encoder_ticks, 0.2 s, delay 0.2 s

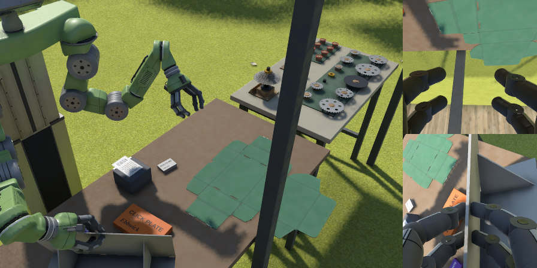R joints 19 17 71 29 108 -147 119, 604 -195 1093, 16 68 -72, 58 -65 -48, 0, tips 18 -7 146, 18 6 146, -18 6 146, -18 -6 146. L joints 48 -23 80 90 99 -151 -55, 448 393 1134, 67 -8 -74, 9 100 -2, 53, tips 18 34 147, 18 -34 146, -18 -34 146, -18 34 146. Torso joints 716. Base. Camera 1249 -521 2002, -49 60 -63, 77 64 1
2266,2241,2851,2380,3279,373,3405,0,18,-7,146,18,6,146,-18,6,146,-18,-6,146,2589,1791,2953,3072,3175,331,1425,53,18,34,147,18,-34,146,-18,-34,146,-18,34,146,716,0,0,2048

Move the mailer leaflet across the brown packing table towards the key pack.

2283,2251,2765,2412,3219,432,3317,0,18,16,132,18,-25,125,-18,-26,124,-18,27,125,2588,1791,2952,3074,3174,332,1424,53,18,34,147,18,-35,147,-18,-35,147,-18,34,147,716,0,0,2048
